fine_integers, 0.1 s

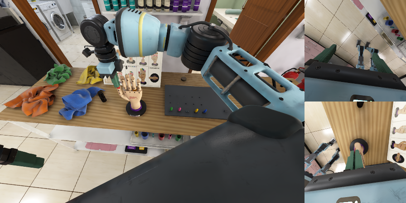R 571 -27 1001, -1 0 -100, 89 -46 -1, 3. L 328 263 1032, 0 0 -100, 0 -100 0, 110. Base. Head -24 51. Camera 180 -31 1313, 57 -26 -78, -41 -91 0
57136,-2747,100058,-26769,-16319,51,256,32758,26347,103213,31414,21,-13,11000,0,0,0,-4210,8913

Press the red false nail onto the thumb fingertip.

57116,-2733,100223,-26766,-16317,40,39,32733,26342,103237,31414,18,-6,11000,0,4,0,-4215,8913
